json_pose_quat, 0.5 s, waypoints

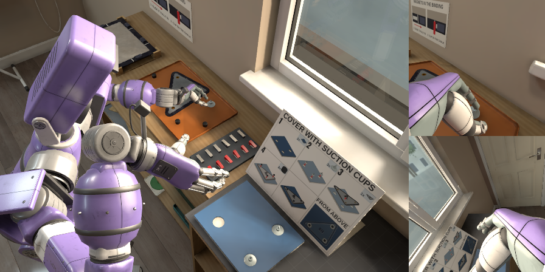R 438 -141 567, 45 67 -59, 68 -68 -25, 96, tips 15 -12 123, 21 106 124, 4 106 125, -13 107 122. L 436 516 81, 74 -1 -68, -2 -100 0, 14, tips 15 -26 124, 15 -67 126, 6 -43 74, -10 -40 66. Base. Camera 448 -601 1195, -1 64 -77, 100 0 -1
{"right": {"position": [0.438, -0.141, 0.567], "rotation": [0.274, -0.843, -0.288, -0.363], "gripper": 0.096, "thumb": [0.015, -0.012, 0.123], "index": [0.021, 0.106, 0.124], "middle": [0.004, 0.106, 0.125], "ring": [-0.013, 0.107, 0.122]}, "left": {"position": [0.436, 0.516, 0.081], "rotation": [0.003, 0.916, -0.007, 0.402], "gripper": 0.014, "thumb": [0.015, -0.026, 0.124], "index": [0.015, -0.067, 0.126], "middle": [0.006, -0.043, 0.074], "ring": [-0.010, -0.040, 0.066]}, "base": [0.000, 0.000, 0.000]}

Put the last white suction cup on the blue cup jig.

{"right": {"position": [0.438, -0.141, 0.568]}, "left": {"position": [0.415, 0.568, 0.064], "rotation": [-0.017, 0.914, 0.040, 0.403], "index": [0.015, -0.068, 0.126], "ring": [-0.010, -0.040, 0.065]}}
